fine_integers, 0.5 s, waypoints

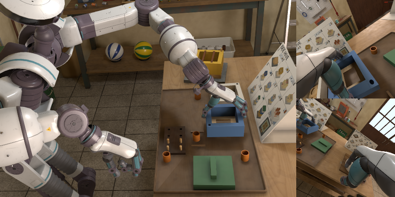R 397 -500 280, -1 0 -100, 99 -13 -1, 21, tips 21 29 153, 23 86 155, 9 55 93. L 797 -54 99, 1 0 -100, -99 14 -1, 119, tips 23 28 144, 30 -143 146, 6 -142 147. Base. Camera 516 -1236 1054, -3 82 -57, 99 -4 -10
39664,-49960,28028,-23554,-20731,115,2079,2081,2940,15305,2262,8636,15456,892,5481,9290,79684,-5356,9910,-20625,23648,-59,11900,2260,2751,14405,3042,-14279,14603,605,-14201,14726,0,0,0

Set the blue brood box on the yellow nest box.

39558,-49826,28009,-23562,-20737,135,2057,2136,3008,15304,2258,8624,15452,889,5487,9308,80151,6365,14977,-23467,20858,50,11900,2067,350,15105,2979,-12045,15339,586,-13139,15019,-7,-40,-2
